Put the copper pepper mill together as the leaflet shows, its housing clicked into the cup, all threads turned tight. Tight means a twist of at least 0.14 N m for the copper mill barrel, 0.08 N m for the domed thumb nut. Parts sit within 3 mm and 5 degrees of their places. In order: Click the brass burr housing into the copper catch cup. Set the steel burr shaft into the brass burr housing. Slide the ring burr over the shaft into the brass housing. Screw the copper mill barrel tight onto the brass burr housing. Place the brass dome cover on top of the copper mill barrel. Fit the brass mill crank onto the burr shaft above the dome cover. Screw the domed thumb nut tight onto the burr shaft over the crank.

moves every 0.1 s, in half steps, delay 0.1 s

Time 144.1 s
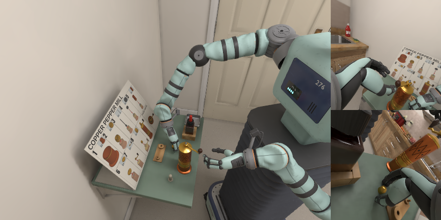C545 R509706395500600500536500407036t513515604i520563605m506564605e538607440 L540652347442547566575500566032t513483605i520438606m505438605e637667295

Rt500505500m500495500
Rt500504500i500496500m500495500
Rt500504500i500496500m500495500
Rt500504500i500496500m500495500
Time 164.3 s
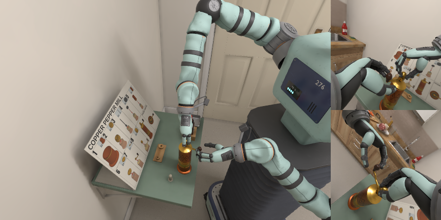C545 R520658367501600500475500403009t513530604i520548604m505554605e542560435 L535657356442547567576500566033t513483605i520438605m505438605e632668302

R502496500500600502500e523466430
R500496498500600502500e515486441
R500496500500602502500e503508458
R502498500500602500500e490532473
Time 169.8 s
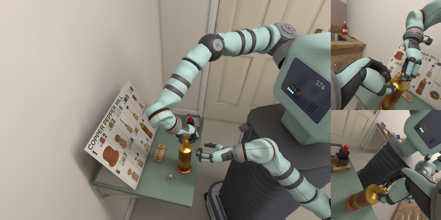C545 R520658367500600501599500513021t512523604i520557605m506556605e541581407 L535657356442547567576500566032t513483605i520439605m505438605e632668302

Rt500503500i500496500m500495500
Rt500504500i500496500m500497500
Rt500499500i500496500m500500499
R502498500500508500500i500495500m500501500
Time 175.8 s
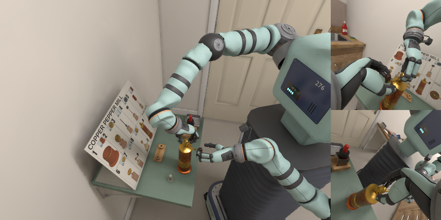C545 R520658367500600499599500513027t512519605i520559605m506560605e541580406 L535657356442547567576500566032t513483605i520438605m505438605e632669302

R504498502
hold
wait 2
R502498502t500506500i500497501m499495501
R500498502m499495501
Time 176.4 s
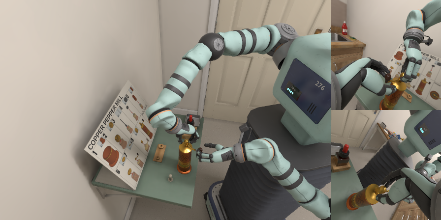C545 R520658367500600500599500513027t512519605i520559605m506560605e541580407 L535657356442547567576500566032t513483605i520438605m505438605e631669302

R500498502502500500500t500506500i500496500m500495500
R500498502t500506500i500494500m500494500
Rt500505500i500494500m500494500
Rt500505500i500495500m500494500
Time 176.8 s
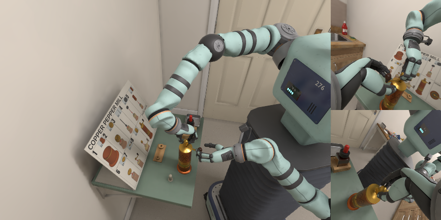C545 R519658367500600500599500513015t512526605i520554606m505553606e541581406 L535657356442547567576500566032t513483605i520438605m505438605e631669302

Rt501503499i500498499m500498499
R502498502500506500500t501509497i499497498m500496497
R502498502500542500500t502514495i499495498m500494497
R502498504498580500500t502515495i499494498m499493497
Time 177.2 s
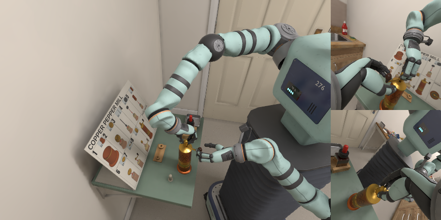C545 R519658367500600501599500511013t512526605i520552605m506552606e541581406 L535657356442547567576500566032t513483605i520438605m505438605e631669302

R502496506498598500500i499493498
R502496506500604500500m499492497
R504496504500604500500
R504496502498604500500
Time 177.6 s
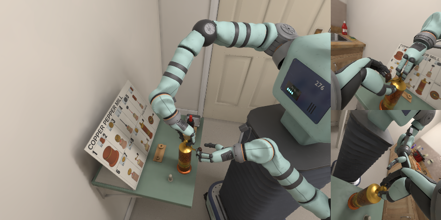C545 R520658367500600501579501439011t512528604i521552605m505552606e538575423 L535657356442547567576500565032t513483605i520438605m505438605e631669302

R504496500498604500500
R504496500498602500500
R504496502498602500500
R504496502500602500500
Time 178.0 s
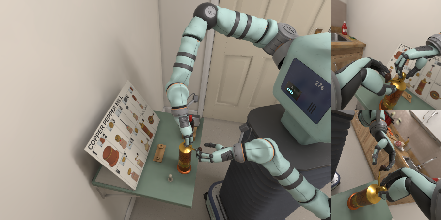C545 R520658367500600500514500401011t513528604i521551605m505551605e540566436 L535657356442547567576500565033t513483605i520438605m505438605e632669302

R504496500500602500500
R504496498500602500500
R502496498500602500500
R502496498500600502500e513484441
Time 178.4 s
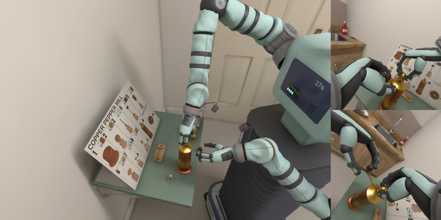C545 R520658367501600500440501420011t513528604i521551605m505551605e544555429 L535657356442547567576500566033t513483605i520438605m505438605e631669302

R502496500500600502500e499510462
R502496500500602500500e490530473
R504498500502602500500e491536465
R504498500502594500500
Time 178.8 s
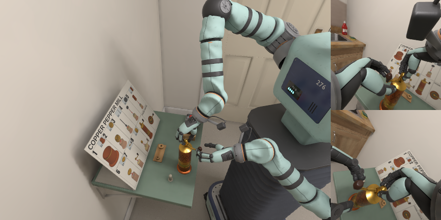C545 R520658367500600499401500485011t513528604i521551605m505551605e545556420 L535657356442547567576500566033t513483605i520438605m505438605e632668302

R504496498500558500500
hold
Rt500512496i498494498m500495497
R502496502500500500500t500509497i498495499m500495498
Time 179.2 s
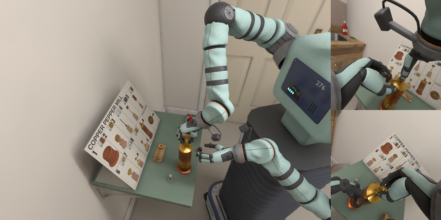C545 R521658366500600500402500520011t513528604i521551605m505551606e546558412 L535657356442547567576500566033t513483605i520438605m505438605e632668302

hold
hold
hold
hold
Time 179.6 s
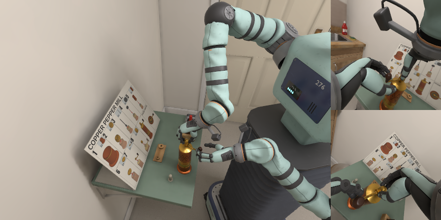C545 R520658367500600500402500520011t512527604i520552606m505551605e546559411 L535657356442547567576500566033t513483605i520438605m505438605e632668302

Rt500508498i500496499m500497499
Rt500503500i500499500m500499500
Rt500499500i500501500m500501500
R502496502500492500500t500499500i499502500m500501500
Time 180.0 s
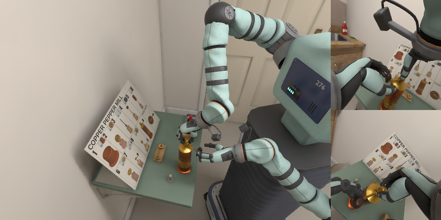C545 R521658367500600500402500520013t512527605i520552606m505552606e546559411 L535657356442547567576500566032t513483605i520438605m505438605e632668302

R502496502500458500500t500498500m500502500
R502498502500420500500t500498500i500503500m500503500
R500498504500402500500t500494500i500505500m500506500
R500498504498398500500i500505500e485512589
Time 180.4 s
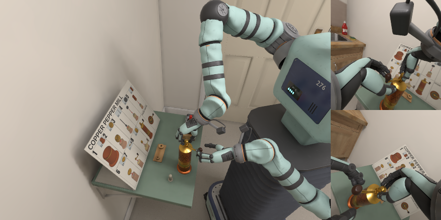C545 R521658366500600500402501479017t512524605i519555606m505555606e543559420 L535657356442547567576500565032t513483605i520438605m505438605e632668302

R502498504498398500500m500504499
R504496502500396500500
R502498500500396500500
R502496498500396500500t501500500i501500500
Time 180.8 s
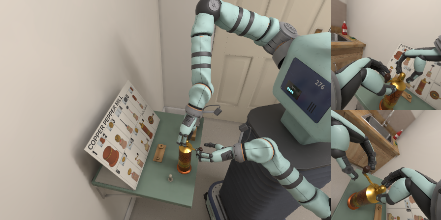C545 R520658367500600501444500417027t512520605i519559606m505559605e542560435 L535657357442547567576500566032t513483605i520438605m505438605e632668302

R502496500500398500500
R502496500500398498500e497510462
R502496500500398498500
R500498502500398500500e482552481
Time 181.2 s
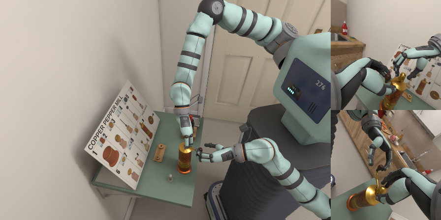C545 R520658366500600500519500402027t513520605i520559606m505559605e542559429 L535657356442547567576500566032t513483605i520438605m505438605e632668302

R502498502500400500500m501500500e479568484
R502500504502400500500
R502498502502400500500
R504496500502400500500
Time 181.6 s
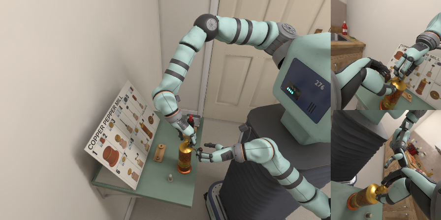C545 R520658367500600500582500443027t513520605i520559606m506559605e539571423 L534657357442547567575500566032t513483605i520438605m505438605e632668302

R506496498502398500500e510546429
R506498498502406500500
R504498500502442500500
R504498502
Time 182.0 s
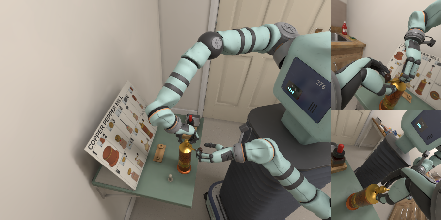C545 R520658366500600500600500509027t513520605i520559606m506559605e541580408 L535657356442547567576500566032t513483605i520438605m505438605e632668302

hold
hold
hold
hold
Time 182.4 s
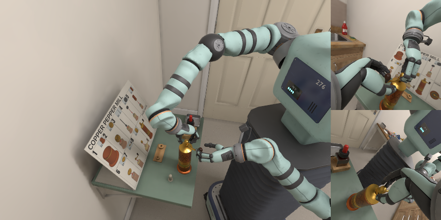C545 R520658367500600500599500513027t513520605i520559606m506559605e541581406 L535657356442547567576500566032t513483605i520438605m505438605e632668302

R502498502t500506499i500493499m500495500
R500498502
Rt500506500
R500498502i500495500m500495500
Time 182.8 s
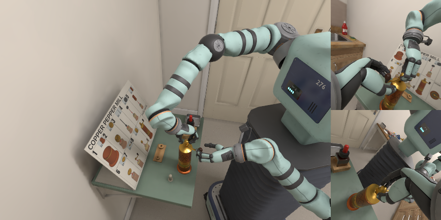C545 R520658367500600501599500513018t513524604i520553605m506555605e541581406 L535657356442547567576500566032t513483605i520438605m505438605e632668302

R500498502498500500500t500503500i500496500m500495500
Rt500504500i500496500
Rt500500499i499495500m500501500
R502496502500506500500t500505499i499499500m499498499
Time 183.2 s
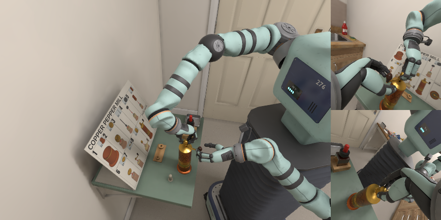C545 R519658367500600500599500513013t513525605i521550605m506552606e541581406 L535657356442547567576500566032t513483605i520438605m505438605e632668302

R502498502500542500500t501510497i499497499m499496498
R502498504500580500500t501514496i499496498m499494498
R502496506500598500500t502511497i499496498
R502496506500602500500t502511497i499495498m500494498e491462585
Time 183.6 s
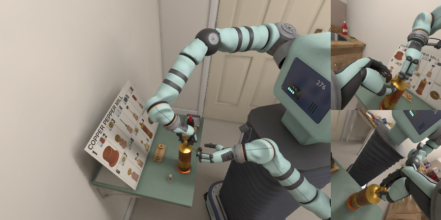C545 R519658367500600501596500473011t512528604i520549605m505553605e539579414 L535657356442547567576500565032t513483605i520438605m505438605e632668302

R504496504498604500500t502511496m500493497
R504496502498604500500t502512496i499494498
R504494500498602500500
R504496500500602500500
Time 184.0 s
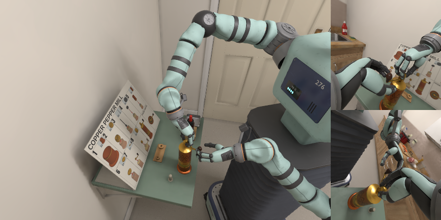C545 R520658367500600500550501413010t512528604i520549605m505552605e538571431 L535657356442547567576500565032t513483605i520438605m505438605e632668302

R504494500500602500500
R504494500498602500500
R504496500498602500500
R504496500500602500500
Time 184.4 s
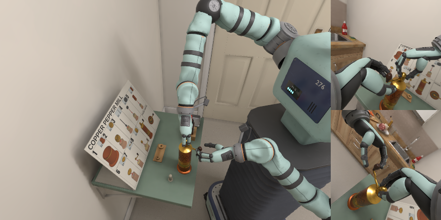C545 R520658367501600500475500403010t512528604i521549605m505552605e542560434 L535657356442547567576500566033t513483605i520438605m505438605e632668302

R502496500502602502500
R502496498500602502500e512488443
R502496496500600502500e497516466
R502498500502600500500e490534471
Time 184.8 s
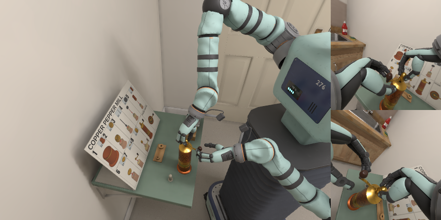C545 R520658367500600499414500449010t512528604i521549605m505552605e545554423 L535657356442547567576500566033t513483605i520438605m505438605e632668302

R504498502502602500500
R504496500500594500500
R504496496500558500500
hold
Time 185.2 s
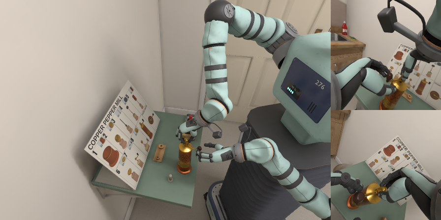C545 R520658367501600500401501516010t512528604i521549605m505552605e546557412 L534657356442547567576500566033t513483605i520438605m505438605e632668302

hold
R502496502500500502500
hold
hold
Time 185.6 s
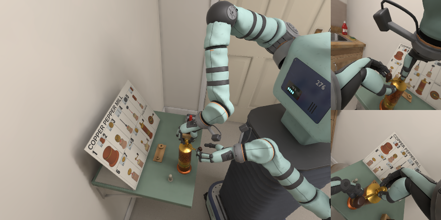C545 R521658367500600500402500520010t512528604i521549605m505552605e547557409 L535657356442547567576500566033t513483605i520438605m505438605e632668302

hold
hold
Rt502508497i499495498m500495498
Rt501502500i500499500m500499500
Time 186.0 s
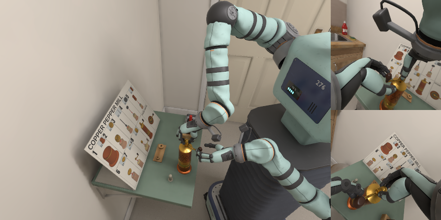C545 R520658366500600500402500520011t512527604i521549605m505552605e547557409 L535657356442547567576500566033t513483605i520438605m505438605e632668302

Rt500499500i500501500m500501500
R502496502500492500500t500499500i500502500m500502500
R502496502500458500500t500499500i500502500m500502500
R502496502500420498500t500498500i500503500m500502500
R502496504500402498500t500494500i500508500m500506500
